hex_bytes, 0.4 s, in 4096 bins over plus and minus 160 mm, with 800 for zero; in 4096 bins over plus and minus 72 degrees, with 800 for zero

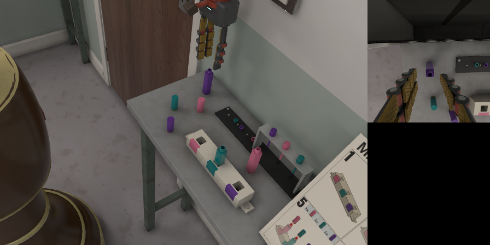R 113 598 752, 1 100 -1, 55 -1 -83, 44. Base. Camera 729, 5 76 65, 100 -7 0

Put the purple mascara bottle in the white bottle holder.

7FA7FD8128088027F2AA0800800800
